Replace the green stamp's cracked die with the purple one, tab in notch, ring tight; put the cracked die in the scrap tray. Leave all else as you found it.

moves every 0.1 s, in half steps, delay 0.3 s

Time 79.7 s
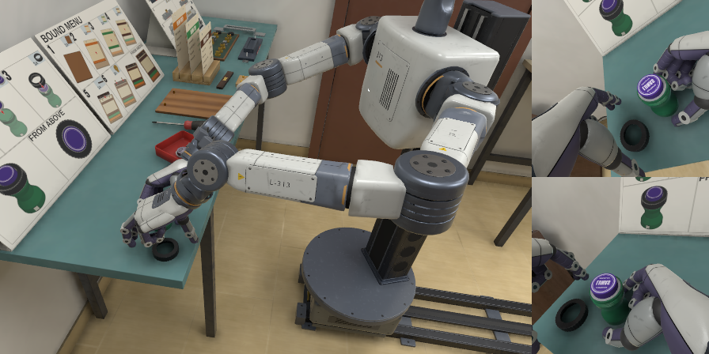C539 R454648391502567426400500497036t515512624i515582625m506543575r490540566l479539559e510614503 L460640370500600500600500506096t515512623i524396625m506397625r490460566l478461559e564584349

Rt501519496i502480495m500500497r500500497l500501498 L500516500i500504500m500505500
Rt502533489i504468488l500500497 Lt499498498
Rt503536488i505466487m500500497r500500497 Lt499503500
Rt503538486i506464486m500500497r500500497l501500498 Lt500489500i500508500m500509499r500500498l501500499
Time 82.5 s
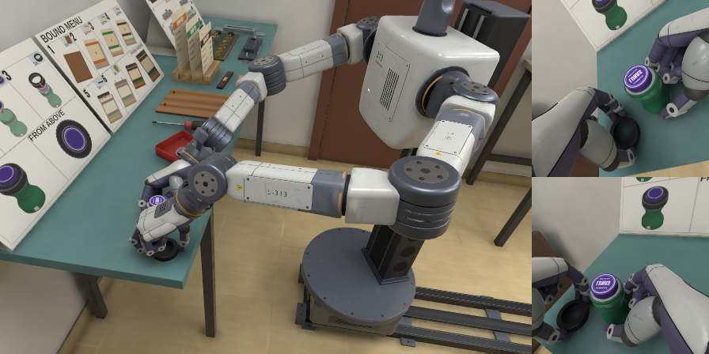C539 R454648390502567426400500497026t515517625i516573625m506544573r490540565l478539559e509611503 L460647371500600500600500506048t515486624i524424625m506423625r490460566l479461560e563587350

Rt499519496m500500497r500500497l500500498 L497412509500470500500t501481497i499507499m500507498r500500497e490450510
Rm500500497r500500497l500500498 L492422517500454500500t501482497i499510498m500510498r500500497l501499497e479454519
L491444523500440500500r500500497e469462529
Rm500500497r499501497l500501498 L491466526500432500500r500500497l500500498e458470538
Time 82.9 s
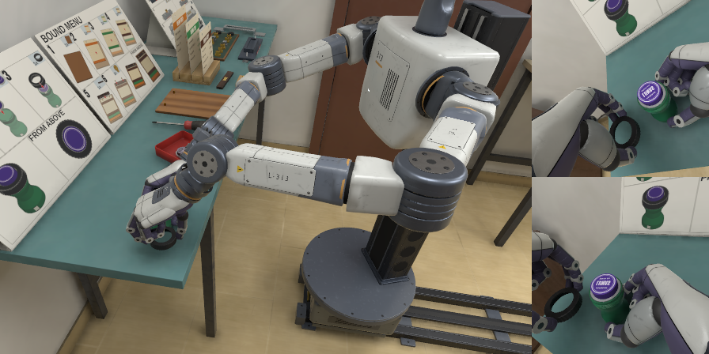C539 R454648390502567426400500497025t515518624i516573625m506544569r491540561l479540555e509611503 L460636372500600500599500514045t515484624i524424625m506423625r490460564l479461558e563583350

L491480523500432500500r500500497l500500498e453476544
Rt499518497m500500497l500501498 L490488521500432500500
L491492523499432498500r500499497l500499498
Rt498518497m500501498r500501499l500501499 L491494526499430498500
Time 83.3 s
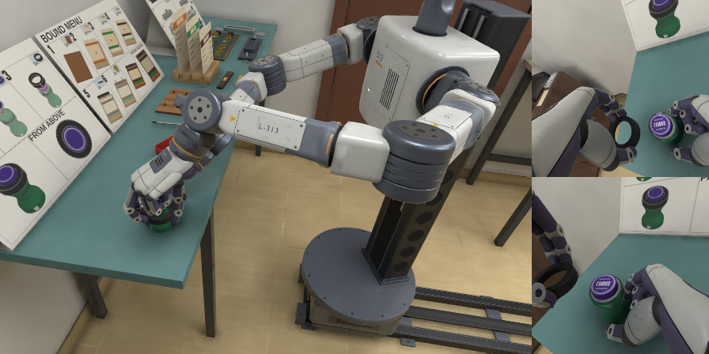C539 R454648390502567426400500497025t515518624i516573625m506544566r490541558l479540553e509611503 L458625376500600500584500554045t515484624i524424625m506423625r490460561l479460555e558575355

L490498524500432500500
L490500524500432500500r500499499l500499498e448496576
Rt498518496r500501499 L491504523502432499500
L491502523500432500500
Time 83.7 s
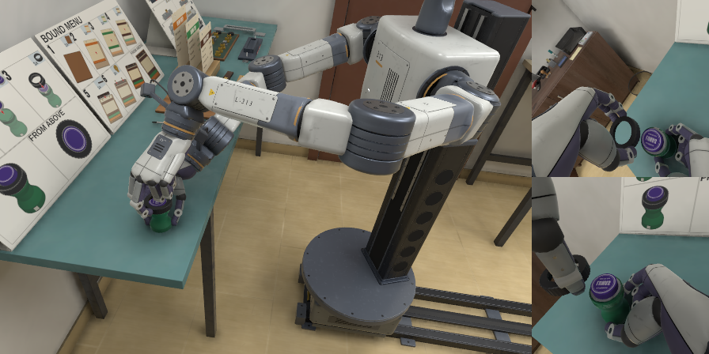C539 R454648390502567426400500497025t515518624i516573625m506544563r490541557l478542551e509611503 L457623381500600500548500588045t515484624i524424625m506423625r490459558l479459553e547572366

L491510523499434498500r499499499
L492524520499444498500
L494534516500458500500
L497526507500476500500
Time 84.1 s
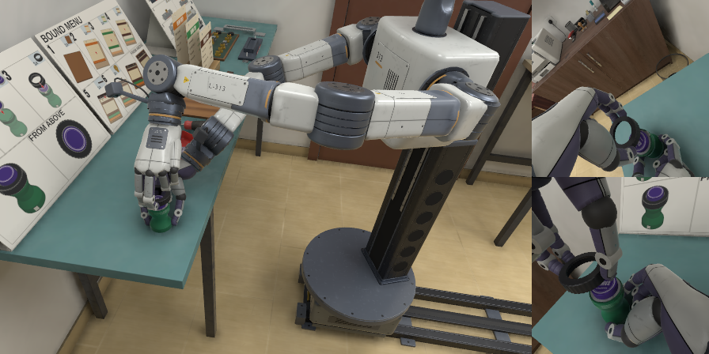C539 R454647390502567426400501497026t515518624i516573625m506545563r490542556l478542551e509611503 L455624385500600500502500600045t515484624i524424625m506423625r490458557l478458551e536573382

Rt497518496r500501500
hold
hold
hold
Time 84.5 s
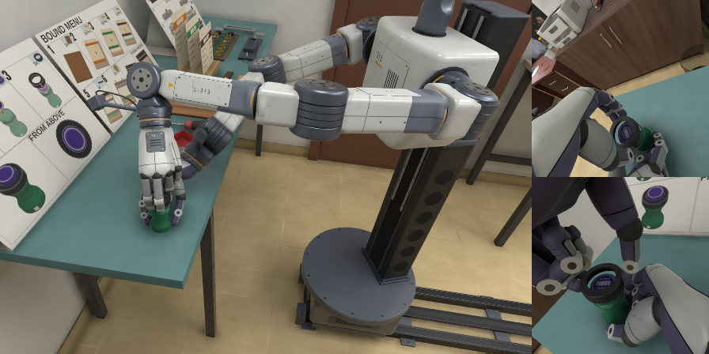C539 R454647390502567426400501497026t514518624i516573625m506545563r490542556l478542551e509611503 L454629388500600500476500597045t515484624i524424625m506423625r490458556l478458551e530579397

hold
L497502499
hold
L499502498
L499500498
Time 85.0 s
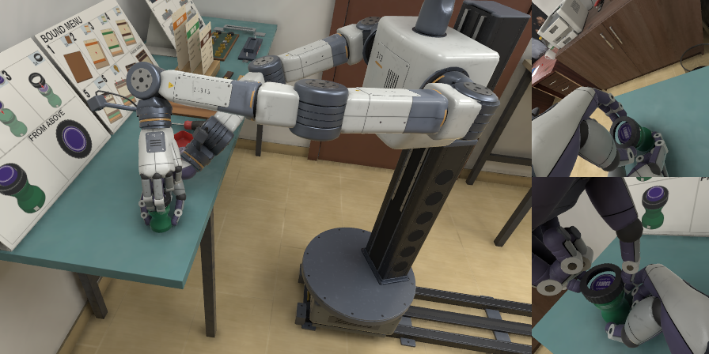C539 R454647390502567426400501497026t514518624i516573625m506545563r490543556l478542551e509611503 L454629388500600500476500597045t515484624i524424625m506423625r490458556l478458551e530579397

Rt496518496
hold
L500504500
L500510500
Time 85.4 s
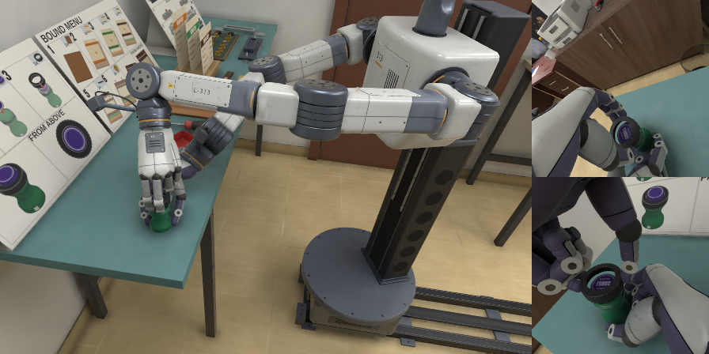C539 R454647390502567426400501497026t514518624i516573625m506545563r490543556l478542551e509611503 L454629388500600500476500597045t515484624i524424625m506423625r490458556l478458551e530579397

L502514499
L500514500
L499512498
L500512500
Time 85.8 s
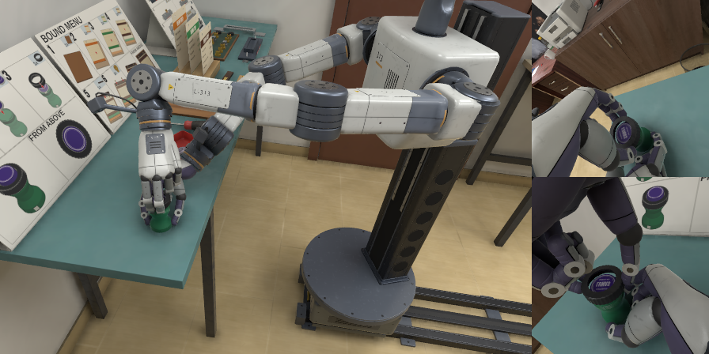C539 R454647390502567426400501497025t514518624i516573625m506545563r490543556l478542551e509611503 L454630388500600500476500597045t515484624i524424625m506423625r490458556l478458551e530580397

L500510500500502500500
L500506500500506500500
L500506500500512500500
L497506499500522500500
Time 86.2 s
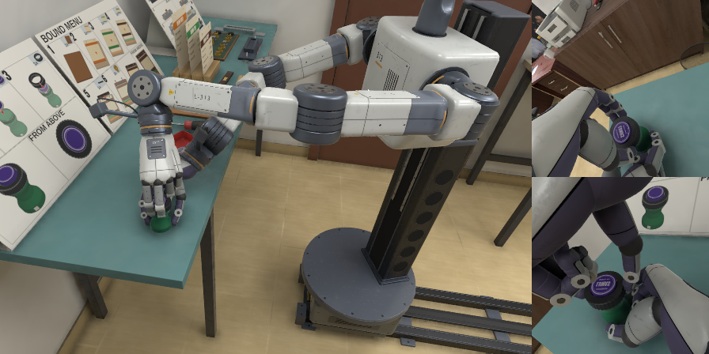C539 R454647390502567426400501497025t513518624i516573625m506545563r490543556l478542551e509611503 L454632388500600500476500597045t515484624i524424625m506424625r490458556l478458551e530581397

L497506499500534500500e515484458
L500506500500546500500
Rt495517496 L500506500502566499500
L499506498502590499500
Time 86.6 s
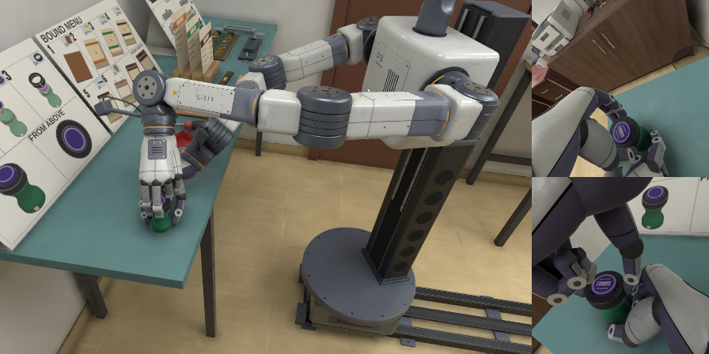C539 R454647390502567426400501498025t514519624i516573625m506545563r490543556l478542551e509611502 L454633388500600500488500599045t516484624i524425625m506424625r490458556l478458551e531580393

L499506498500606500500
L500506500500610500500e561496408
L501506502500612500500
L501506502500612500500e558508429
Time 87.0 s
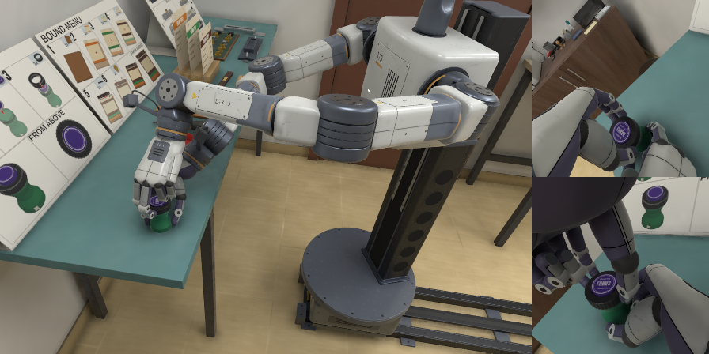C539 R454647390502567426400501498025t513519624i516573625m506545563r490543556l478542551e509611502 L454633388500600500538500592045t516484624i524425625m506424625r490458556l478458551e538577378

L502506499500608500500
L502506499500598500500
L502506499500590500500
L500506500500588500500t499482497i500508499r500499499
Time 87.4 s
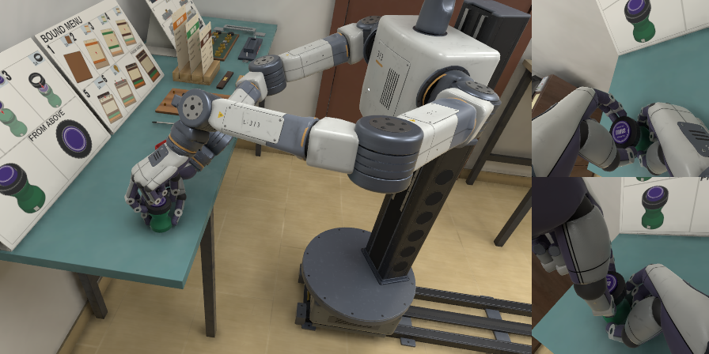C539 R454647390502567426400501498025t513519624i515573625m506545563r490543556l478542551e509611502 L454633388500600499592500538045t516484624i524425625m506424625r490458556l478458551e550577362

L501506497502586499500
L501506497502586499500
L499506498500588500500
L499506498500586500500e458546545
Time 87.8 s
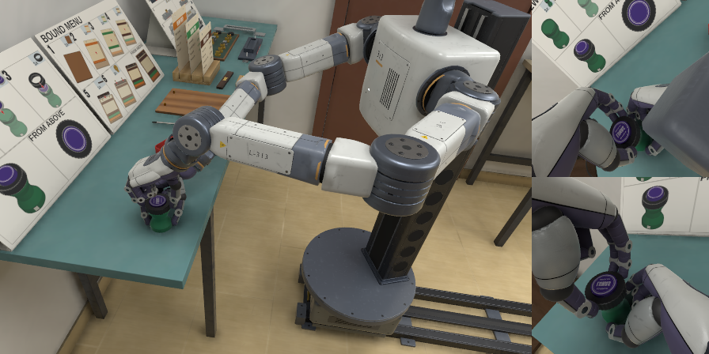C539 R454647390502567426400501498025t513519624i516573625m506545563r490543556l478542551e509610502 L454633388500600499597500475045t515484624i524425625m506424625r490457556l478458551e555582356

L500506500503558501500
hold
L501506497500506500500
hold
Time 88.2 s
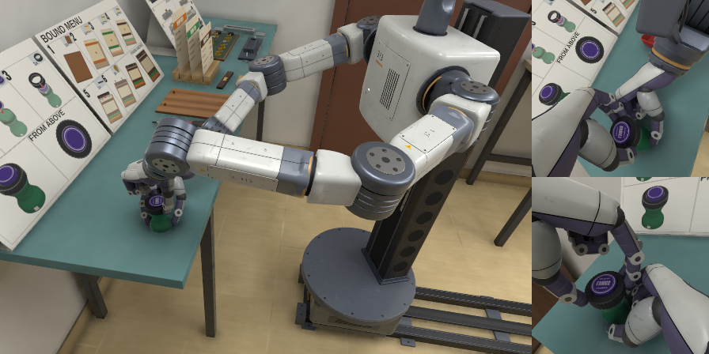C539 R454647390502567426400501498025t513519624i516573625m506545563r490543556l478542551e509611502 L454633388499600499567500426045t515484624i525425625m506424625r490457556l478458551e550590361

hold
Rt496521495i503477494
Rt498533490i504466488m500500501
Rt499536488i505463486
Rt499537487i506462485
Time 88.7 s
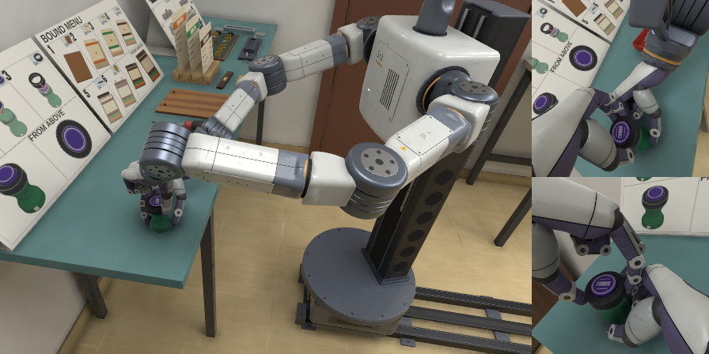C539 R454647390502567426400501498025t513519624i516573625m506545563r490543556l478542551e509611502 L455633388499600500563501422045t515484624i525425625m506424625r490457556l478458551e548592363

Rm500500499 Lt502482497m499510497
hold
L497506499
hold
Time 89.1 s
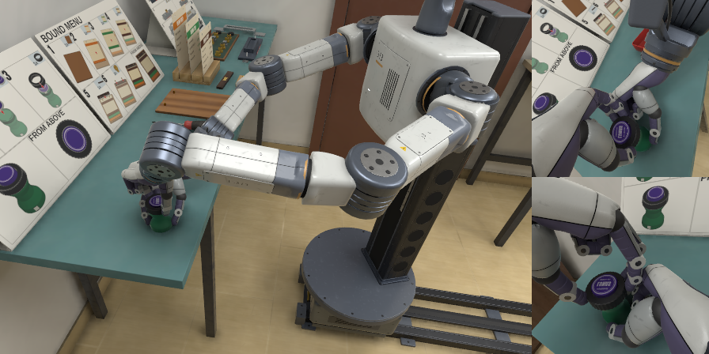C539 R454647390502567426400501497025t513519624i514572625m506545564r490543556l478542551e509611502 L455633388499600500563501422045t515484624i525425625m507424625r490457556l478458551e548592363

hold
L497502499
hold
Ri503463485
hold
L497502499t499481497m500508498
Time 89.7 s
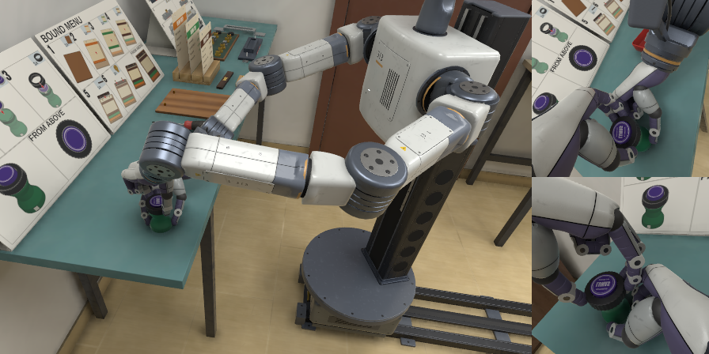C539 R454647390503567426400501498024t513520624i517573626m506545563r490543556l478542551e509611502 L455633388499600500563500422045t516484624i525425625m506424625r490457556l478458551e548592363

Ri500464486 L499502498
hold
hold
Rt501536488i501463486 L496506501t499487498i499506499m500506499
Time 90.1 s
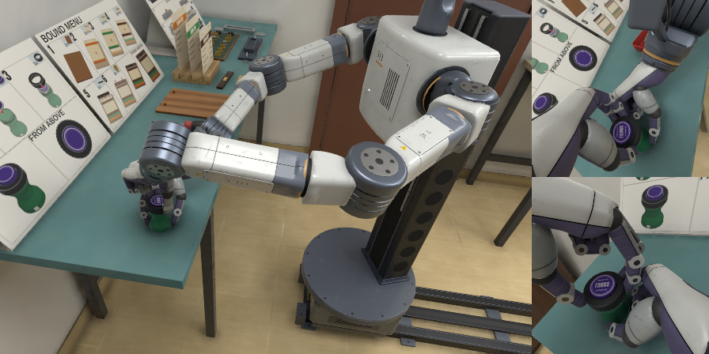C539 R454647390503567426400501498024t513520624i521573626m506545563r490543556l478542551e509610502 L455632388499600500563500422045t517484624i525425625m506425625r490457556l478458551e548592363

L496508501499498498500t500496500i500502500m500502500
L496508501499496498500t501501500i500499500m500499500
Ri502462485 L496506501499490498500t501503500i500496500m500497500
L496506501500462500500t500504500i500493500m500494500r500500501
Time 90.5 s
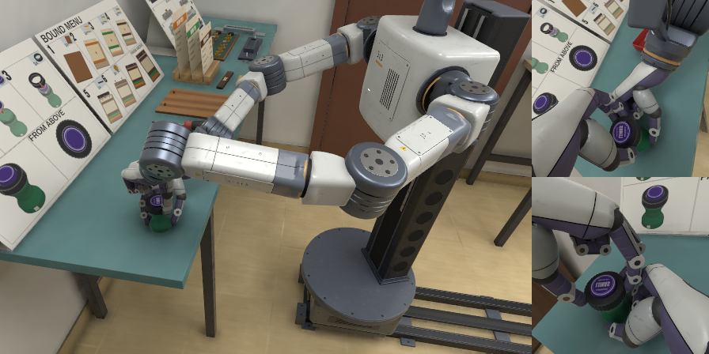C539 R454647390503567426400501498024t513520624i518573626m506545563r490543556l478542551e509610502 L455633388499600500563501422045t516485624i525425625m506424625r490457556l478458551e548592363

L497502499500430500500t499505500i500492500m500493500r500501502l500501501
L499500498500414500500t498504500i499495500r500502506l500502505
L498498501501412502500t499501500r500501504l500501504e524466474
Rt503536488 L498500501501414502500t499499500r500503504l501501506e511476488
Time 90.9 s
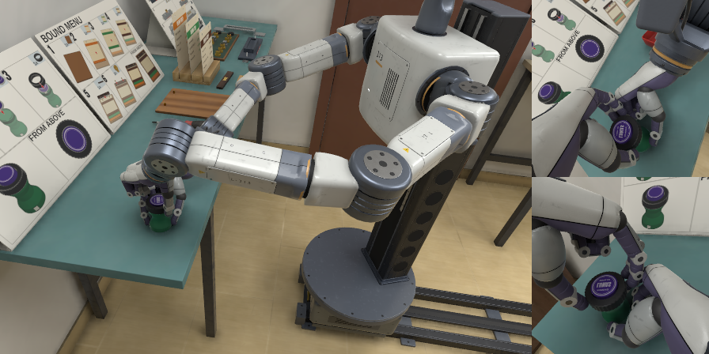C539 R454647390503567426400501497024t512520624i518573626m506545563r490543556l478542551e509610502 L454634388500600499576499436054t517489625i525420625m506420625r490457556l478458551e550592362

L497500499502412499500r500502504
L497502499502406499500l501501504
L497500499500402500500l500500502
L499502498500394500500r500499502
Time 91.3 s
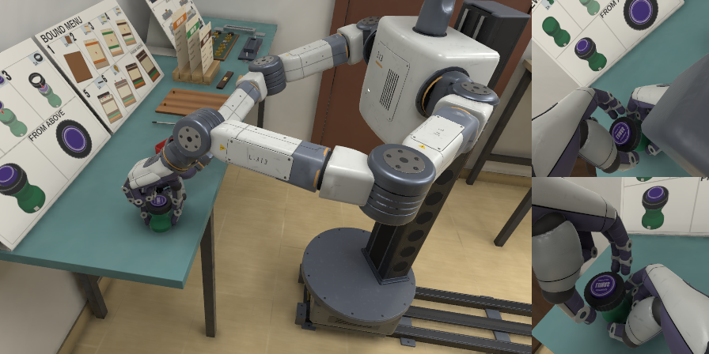C539 R454647390502567426400501497024t512520624i518573626m506545563r490543556l478542551e509611503 L454633388500600499600500492060t515491625i524416625m506416625r490460562l478460556e555587356

L499500498500382500500e440488568
L499502498500376500500
L500502500499376498500
L501504502499388498500e436502609
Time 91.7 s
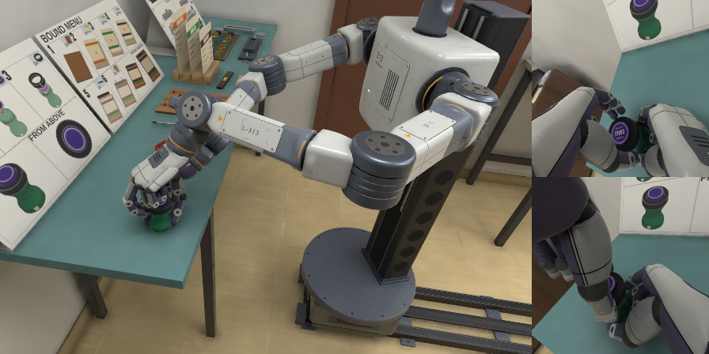C539 R454647390502567426400501497024t512520624i518573626m506545563r490543556l478542551e509611503 L454633388500600500580500560059t515490625i524416625m506416625r490460565l478461559e549585362

L501502502501404497500
L500500500501416497500
L501502502501442497500
Rt504536488 L502504503499474498500
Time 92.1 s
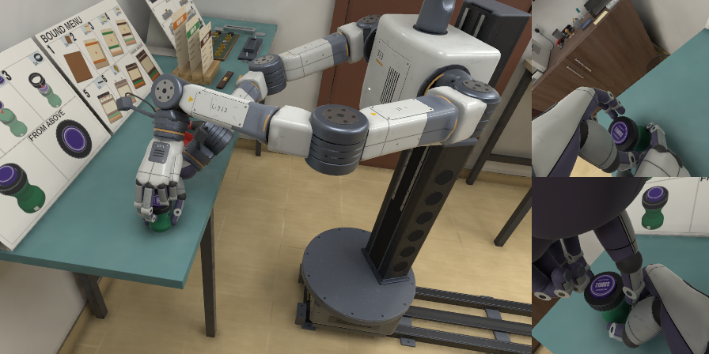C539 R454647390502567426400501497024t513520624i518573626m506545563r490543556l478542551e510610502 L454633388499600500510500600059t515490625i524416625m506416625r490460566l478461559e536584380

L502502499
L499500498500500500500
hold
L498502501
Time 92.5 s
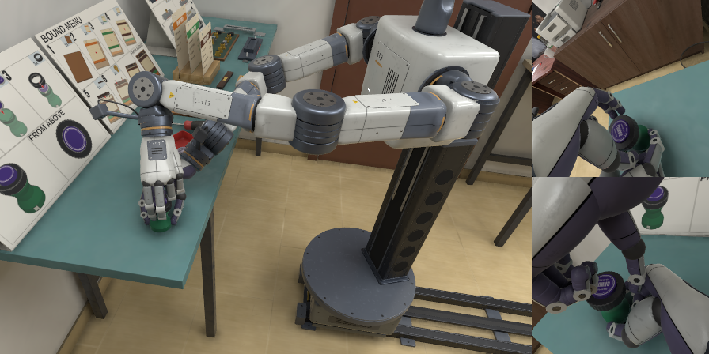C539 R454647390502567426400501497024t513520624i518573626m506545563r490543556l478542551e509611503 L454633388500600500476500597059t515490625i524416625m506416625r490460566l478461559e530585396

hold
hold
hold
L498498501500502500500t500498500i500503500m500502500
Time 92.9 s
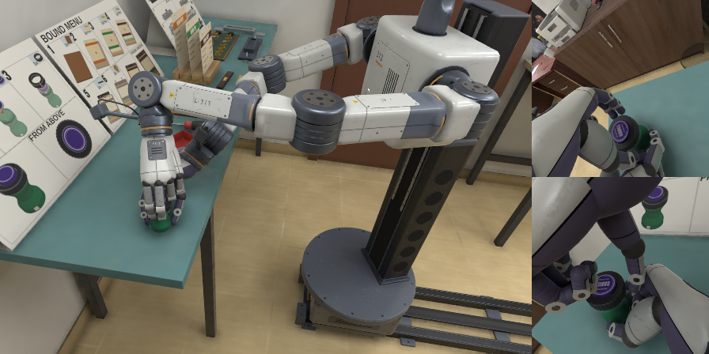C539 R454647390502567426400501497024t513520624i518573626m506545563r490543556l478542551e509611503 L454633388500600500476500597059t515490625i524416625m506416625r490460566l478461559e529585396

L500496500500504500500t500488500i500512500m500512500
L500496500500508500500i500512500
L499498498500518500500t500489500i500512500m500512500
L497500499500548500500t500497500i499500500m500499500
L497500499500578500500t500491498i499501499m500501499r500500499l501500499e540492405
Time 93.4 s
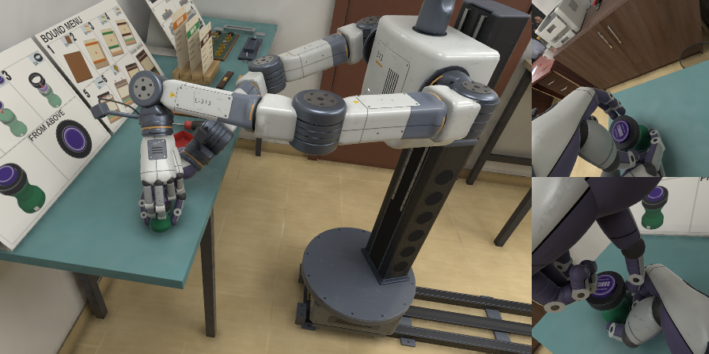C539 R454647390502567426400501497024t513520624i518573626m506545563r490543556l478542551e509611503 L454633388500600500477500597052t515487625i524420625m506420625r490460566l478461559e530585395

L499502498502600499500t501486497i499503499m500503498r500500497l501500497
L499502498502612499500i500506499m500505498e563490394
L500500500500620500500t500487498i500509499m500508498r500500497
L500500500500624500500r500500497l501500498
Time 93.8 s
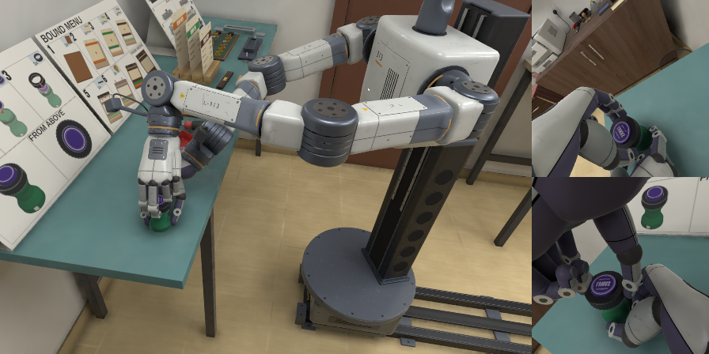C539 R454647390502567426400501498024t514520624i517573626m506545563r490543556l478542551e509610503 L454633388500600499509501600047t515485625i523423626m506423626r490460565l478461559e534584384

L500498500503616501500m500507499l501500498e564504427
L500500500503608501500r500500497l500500498
Re502498499 L498500501503600501500l500500498e534506468
L498500501503594501500r500499497l500500498
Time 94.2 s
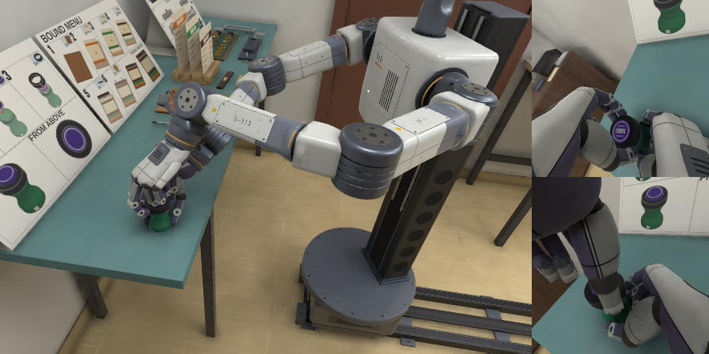C539 R454648390502567426400501498024t514520624i517573626m506545563r490543556l478542551e509611503 L454633388501600499580500560046t516484624i524423625m506424625r490460562l479460556e548584364

L497500499502590499500
L497500499500588500500t500486498i499507499l500499498
L498500501500590500500
L500500500500592500500r499499499
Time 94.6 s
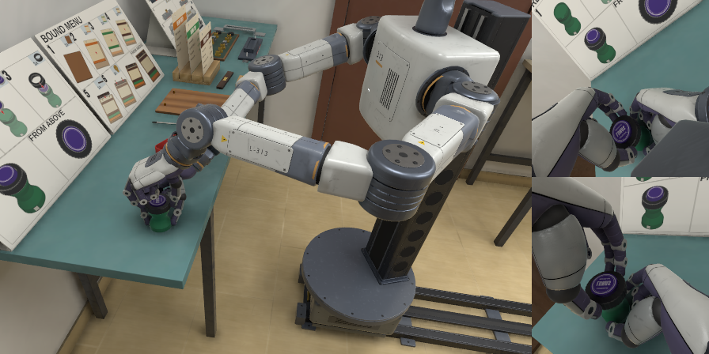C539 R454647390502567426400501497024t514520624i517573626m506545563r490543556l478542551e509610503 L454633388500600499600500491046t516484624i524424625m506424625r490460559l479460553e555586356

L498500501501572502500
L498500501501538502500r500499499l500499499
hold
hold
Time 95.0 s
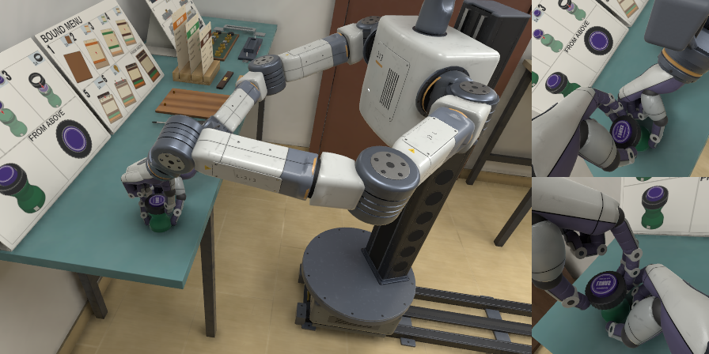C539 R454647390502567426400501498024t514520624i517573626m506545563r490543556l478542551e509610503 L454633388500600499575499434046t516484624i524424625m506424625r490459557l478459552e550591361

Lr500498499
Lt500490499i500505499m500505499r500499500
Lt500497500i500502500m500502500
L498498501500498500500t500501500i500499500m500499500r500501500
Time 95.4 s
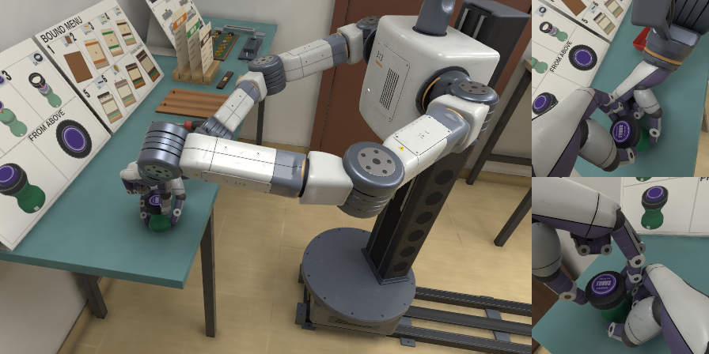C539 R454647390502567426400500498024t514520624i517573626m506545563r490543556l478542551e509610503 L454633389499600500563500422046t516484624i524424625m506424625r490458556l478458551e548592364

L498500501500496500500t500503500i500496500m500497500r500501500
L498500501500490500500t500504500i500494500m500494500
L499500498499462498500t500505500i500493500m500493500r500501504l500501504e524488474
L499500498499430498500t499504500i500496500l500501503
L499500498500414500500t499501500r500501507l501502506
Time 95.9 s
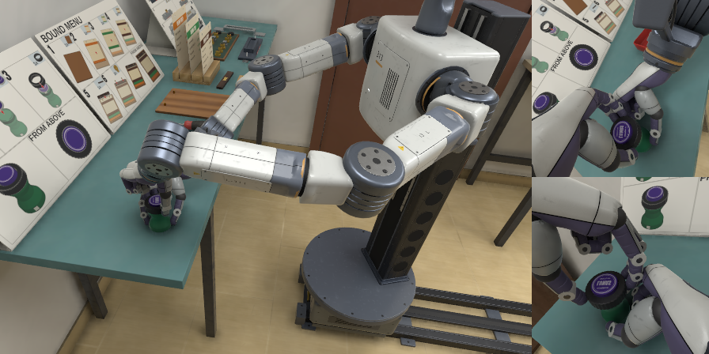C539 R454647390502567426400500498024t514520624i517573626m506545563r490543556l478542551e509610503 L454633389499600500563500423049t516487625i524423625m506423625r490458556l478458551e548592364

L500502500501414502500l500500503
L500500500503414501500r500501504l500500503
L500500500503412501500t500499500l500500502
L499500498500406500500r499500502l501501503
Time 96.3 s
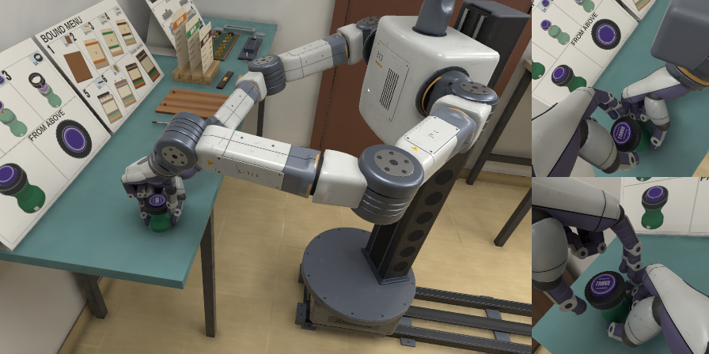C539 R454647390502567426400501498024t514520624i517573626m506545563r490543556l478542551e509611503 L454633389500600499589499455061t515492625i524416625m506416625r491459561l478460554e553589358

L497502499500400500500
L497502499500392500500
L497500499500382500500r500500501e439490570
L499500498500376500500
